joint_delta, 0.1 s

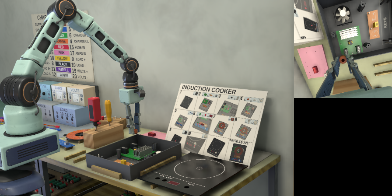R joints -13 38 -27 105 25 42 60, 513 -69 100, 1 0 -100, -100 -3 -1, 25. Torso joints 377. Base. Camera -723 -1324 613, 71 67 -21, 67 -74 -7

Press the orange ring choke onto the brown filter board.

R517451496594494457457491
